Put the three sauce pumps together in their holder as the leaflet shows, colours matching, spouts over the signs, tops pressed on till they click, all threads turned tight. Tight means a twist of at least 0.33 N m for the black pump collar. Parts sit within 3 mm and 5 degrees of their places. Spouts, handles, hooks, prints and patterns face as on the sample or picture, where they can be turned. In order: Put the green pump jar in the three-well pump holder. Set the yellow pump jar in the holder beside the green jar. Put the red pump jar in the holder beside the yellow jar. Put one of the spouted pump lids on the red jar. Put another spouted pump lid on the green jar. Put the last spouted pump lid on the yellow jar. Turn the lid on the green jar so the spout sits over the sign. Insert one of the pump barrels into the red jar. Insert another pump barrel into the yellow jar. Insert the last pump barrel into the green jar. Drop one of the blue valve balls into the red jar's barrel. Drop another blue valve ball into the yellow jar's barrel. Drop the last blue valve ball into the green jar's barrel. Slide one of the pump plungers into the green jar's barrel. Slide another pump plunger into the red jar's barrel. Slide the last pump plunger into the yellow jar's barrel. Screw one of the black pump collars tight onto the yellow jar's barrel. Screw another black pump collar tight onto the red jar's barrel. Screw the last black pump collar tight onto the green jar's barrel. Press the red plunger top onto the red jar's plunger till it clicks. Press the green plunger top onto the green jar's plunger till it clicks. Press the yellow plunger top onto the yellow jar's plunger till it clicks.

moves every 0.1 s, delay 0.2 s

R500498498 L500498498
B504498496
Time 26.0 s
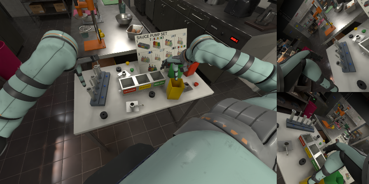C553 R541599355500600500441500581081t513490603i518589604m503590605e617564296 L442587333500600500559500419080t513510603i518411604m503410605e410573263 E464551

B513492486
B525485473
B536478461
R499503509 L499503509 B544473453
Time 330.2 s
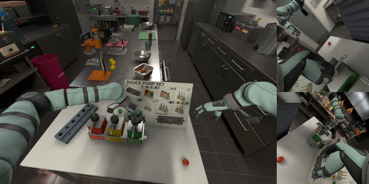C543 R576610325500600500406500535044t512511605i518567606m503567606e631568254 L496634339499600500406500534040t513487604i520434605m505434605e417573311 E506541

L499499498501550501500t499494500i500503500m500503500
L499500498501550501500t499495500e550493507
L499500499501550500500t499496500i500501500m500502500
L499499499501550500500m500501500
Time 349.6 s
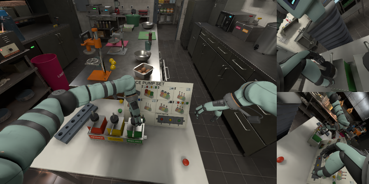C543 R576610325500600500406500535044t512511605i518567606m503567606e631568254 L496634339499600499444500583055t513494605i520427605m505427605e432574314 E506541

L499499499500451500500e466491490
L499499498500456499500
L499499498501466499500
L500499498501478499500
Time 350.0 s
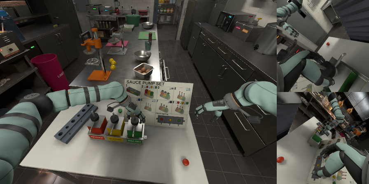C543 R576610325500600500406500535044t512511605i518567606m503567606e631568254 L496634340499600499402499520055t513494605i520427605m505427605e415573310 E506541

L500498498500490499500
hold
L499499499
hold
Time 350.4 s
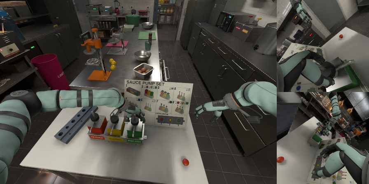C543 R576610325500600500406500535044t512511605i518567606m503567606e631568254 L496634340500600500401500484055t513494605i520427605m505427605e410569308 E506541

Lt500495500i500506500m500505500
L499500499
Lm500505500
Lt500496500i500504500m500504500
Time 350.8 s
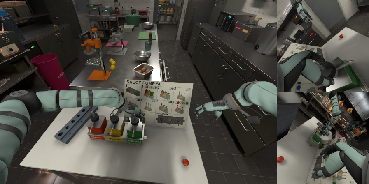C543 R576610325500600500406500535044t512511605i518567606m503567606e631568254 L496634339500600500401500484050t513492605i520430605m505430605e410569308 E506541

Li500502500m500502500
Lt500499500
L499499498500505500500t500497499i500501500m500502499
L499499498500514500500t500492499i500504500m500504499
L500499499500526500500t500487498i499507499m500506498
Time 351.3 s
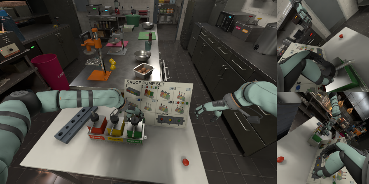C543 R576610325500600500406500535044t512511605i518567606m503567606e631568254 L496635340500600500401500484043t513489605i520433605m505434605e410569308 E506541

L500499499500538500500m500506499
L500499499500545500500t500487498i499507499m500507499
L499499499500548500500t500490499i500506500
L499499498500548500500t499492500i500505500m500505500
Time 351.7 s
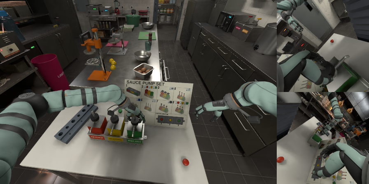C543 R576610325500600500406500535044t512511605i518567606m503567606e631568254 L496635339500600499403500522040t513487604i520435605m505435605e415573310 E506541

L499499498501548500500t499494500i500504500m500504500
L498500499501548500500t499495500i500503500m500503500e547494508
L498500499500548500500t499496500i500502500m500502500
L498499499501548501500t499497500i500501500
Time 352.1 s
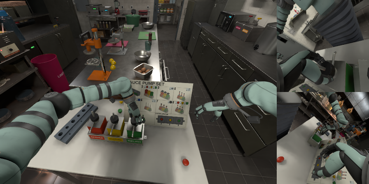C543 R576610325500600500406500535044t512511605i518567606m503567606e631568254 L496635339501600500443501582040t513488605i520435605m505435605e431575314 E506541

L498500499501548501500
L498500499501548501500t499498500m500501500
L498499499501548501500
L498499499501544501500
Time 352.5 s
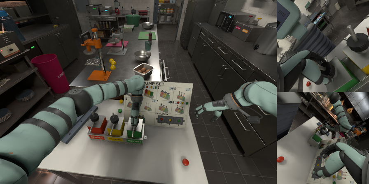C543 R576610325500600500406500535044t512511605i518567606m503567606e631568254 L496635339501600499513501599041t513489605i520435606m505435606e450573315 E506541

L498499500501534501500
L498499499501522501500t499497499e505496500
L498499499501510500500t498496499m500502499
hold
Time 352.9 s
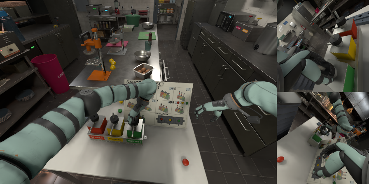C543 R576610325500600500406500535044t512511605i518567606m503567606e631568254 L495635339500600499569501572042t514489605i520435605m505435606e457573314 E506541

Lt498495500
hold
Lt498495500i499502500
hold
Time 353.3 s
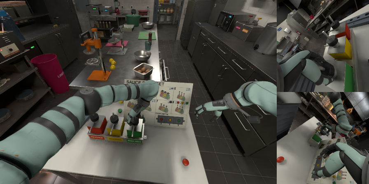C543 R576610325500600500406500535044t512511605i518567606m503567606e631568254 L495635339500600499575500566041t513489604i520435605m505435605e457572314 E506541

Lt499488498i499505499m501506499
Lt500476495i499511498m500512497
Lt502464488i499517496m500517494
Lt502463488i499517496m500518494
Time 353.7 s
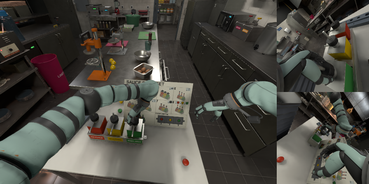C543 R576610325500600500406500535044t512511605i518567606m503567606e631568254 L495635339500600499575500566040t513488605i520435605m505435605e457572314 E506541

Lt502463487i498518495m500519493
hold
L499498498500505500500t501464488m499518494
L499498498500515500500t501467489i498516496m499517494e503495500
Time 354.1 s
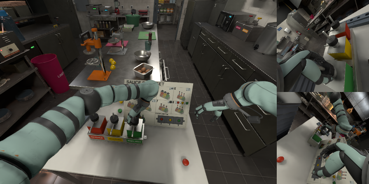C543 R576610325500600500406500535044t512511605i518567606m503567606e631568254 L495635339500600499575500566037t514487605i520437605m506436605e457572314 E506541

L499498498500523500500t500470491i499514497m499515495
L499498498501526500500t500473492i499513497m500514496e499495501
L498499498500526500500t499475494i499512498m500512497
L498499499500525500500t497476494i499511498e495498501
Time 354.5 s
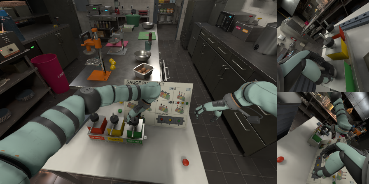C543 R576610325500600500406500535044t512511605i518567606m503567606e631568254 L496635339500600499587500550038t514487605i520437605m505436605e457571314 E506541

L498498499500521500500t496476494i499510498m500510497
L498499499500511500500t494477494m501510497e499498501
Lt493473493i499512497m501511496
Lt493469491i499515497m501513496
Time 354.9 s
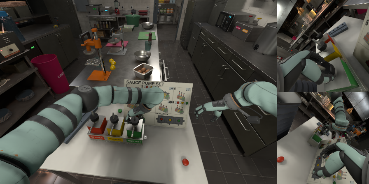C543 R576610325500600500406500535044t512511605i518567606m503567606e631568254 L495635339500600500599500517038t518487605i520436605m504437605e455569315 E506541

Lt493465489i499516496m501515495
L498498499500506500500t493464488i499517496m501516495
L498498499500515500500t493465488
L498499500500522500500t492465488i500516496m500515495
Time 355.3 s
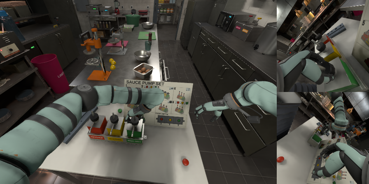C543 R576610325500600500406500535044t512511605i518567606m503567606e631568254 L495635339500600500599500515038t518487604i519437605m505437605e455568315 E506541

L498499499500525500500t491467489m500514495
L498498499500521500500t490468490i500515497m501514496
L498499501501511500500t490469491i500515497m501512496
Lt488471491i500514497m501511496
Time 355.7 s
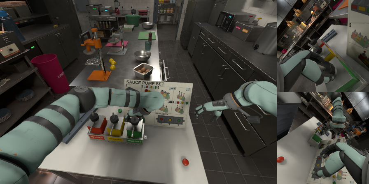C543 R576610325500600500406500535044t512511605i518567606m503567606e631568254 L495635339500600499599500488037t518487605i519436605m504438605e451571316 E506541

Lt487473492i500513497m502510497
Lt487474493i500512498m502509498
L498498500t494486498i499507499m501505499
L499498500500502500500t500499500i499500500m500501500
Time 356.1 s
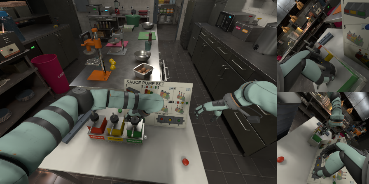C543 R576610325500600500406500535044t512511605i518567606m503567606e631568255 L495635340500600500598500480037t517487605i520437605m504438605e450572316 E506541

L499497500t501501500i499499500m500500499
L499497500t500501500i500498500m500499500
L499497500500497500500t499501500i500498500m500498500
L499496499500486500500t500501500i500497500m500498500
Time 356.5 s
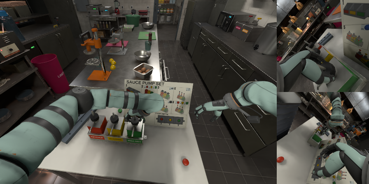C543 R576610325500600500406500535044t512511605i518567606m503567606e631568254 L495635339500600500598500479041t518490605i520435605m503437605e451571315 E506541

L499494499500473500500t498506499i500492500m501492500
L499493499500461500500t496509499i500490500m501489500
L499492499500454500500t496506500i500493500m502491500
L499492499500452500500t497502500
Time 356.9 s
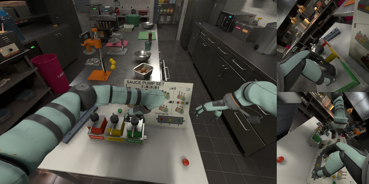C543 R576610325500600500406500535044t512511605i518567606m503567606e631568254 L495634340500600500600500509050t517494604i520430605m504432605e454568316 E506541

L498492499500451500500
L498492498500451500500
L498492498500452499500t499499500e485502502
L498492498500452499500e474511502
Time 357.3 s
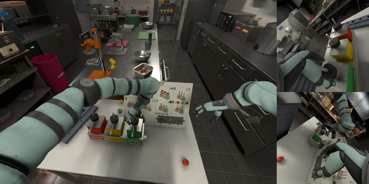C543 R576610325500600500406500535044t512511605i518567606m503567606e631568254 L495631339500600500567501574060t513497604i520425605m505425605e458563316 E506541

L498492498500451500500e467516501
L498493499500451500500e462518499
L498492499500452500500e458513497
L499492499500451500500e455506495
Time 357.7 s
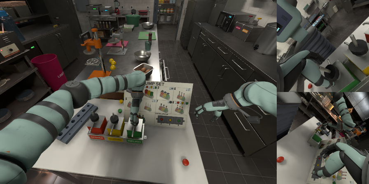C543 R576610325500600500406500535044t512511605i518567606m503567606e631568254 L496628339500600500498500600059t513497604i520425605m505425605e447566317 E506541

L499493498500451499500e454501493
L499493498500452499500
L499492499500452500500
L499492499500451500500
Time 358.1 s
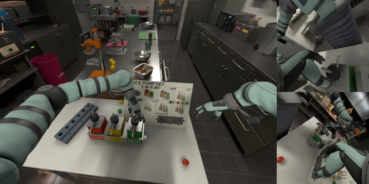C543 R576610325500600500406500535044t512511605i518567606m503567606e631568254 L496625339499600500430500571059t513497604i520425605m505425605e428569315 E506541

L499493498501451499500
L499493498501451499500
L499493498500456499500
L500493498500466499500
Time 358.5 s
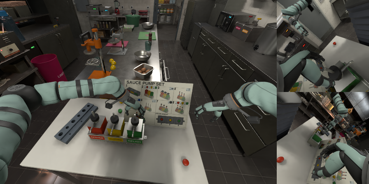C543 R576610325500600500406500535044t512511605i518567606m503567606e631568254 L496622340499600500400499503059t513497604i520425605m505425605e411565310 E506541

L501493499500478500500
L500491500500490500500
L500490504
L500491512
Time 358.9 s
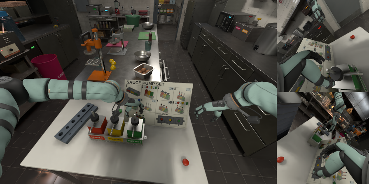C543 R576610325500600500406500535044t512511605i518567606m503567606e631568254 L496620340500600500408500460059t513497604i520425605m505425605e407557309 E506541

L501496521
L502504530
L503509534
L503511532501499500500
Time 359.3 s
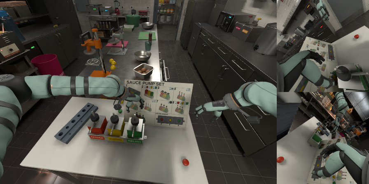C543 R576610325500600500406500535044t512511605i518567606m503567606e631568254 L497618347500600499409500459059t513497604i520425605m505425605e409555310 E506541

L502510526
L500507518
L500504511e509504503
L500502505
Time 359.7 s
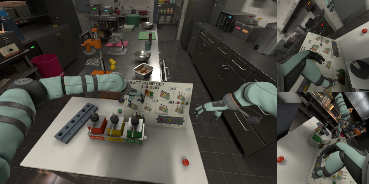C543 R576610325500600500406500535044t512511605i518567606m503567606e631568254 L498623360500600499409499459059t513497604i520425605m505425605e416561312 E506541

L499501502
hold
hold
hold
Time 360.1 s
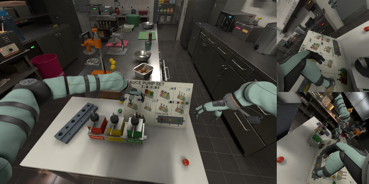C543 R576610325500600500406500535044t512511605i518567606m503567606e631568254 L498624363500600500409500459059t513497604i520425605m505425605e419562313 E506541

B500507500
B500520500
B500534499
B500546499
B500554499
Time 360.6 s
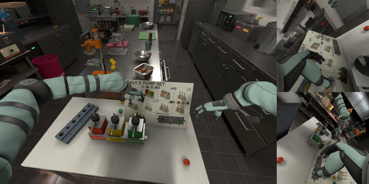C543 R575611325499600500406499535044t512511605i518567606m503567606e628568255 L497624363499600500409499459059t513497604i520425605m505425605e415562314 E506541

B500557499
B500556499
L505498498500500500500 B499550499
B499540499
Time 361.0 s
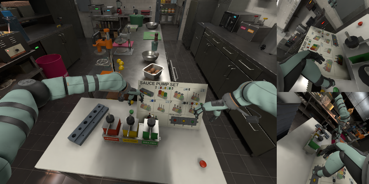C543 R576610325500600500406500535044t512511605i518567606m503567606e632568254 L498624363500600500409500459059t513497604i520425605m505425605e419562313 E506541

B500527499
B500513500
hold
L505498499
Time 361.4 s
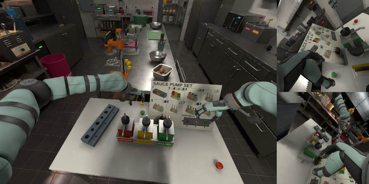C543 R577610325501600500406501535044t512511605i518567606m503567606e634568254 L499624363501600500409501459059t513497604i520425605m505425605e422562313 E506541

hold
hold
hold
hold
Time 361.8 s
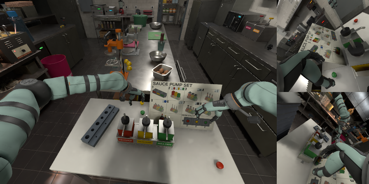C543 R576610325500600500406500535044t512511605i518567606m503567606e630568254 L498624363500600500409500459059t513497604i520425605m505425605e418562313 E506541

hold
hold
hold
Ri500501500
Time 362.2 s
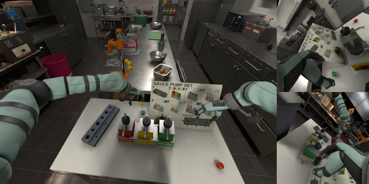C543 R576610325500600500406500535044t512511605i518567606m503567606e632568254 L498624363500600500409500459059t513497604i520425605m505425605e419562313 E506541

Rt501497500i500505500m501503500
Rt501489501i501513501m501509501
Rt500483499i501518499m502517500
Rt500482498i502516498m502519499
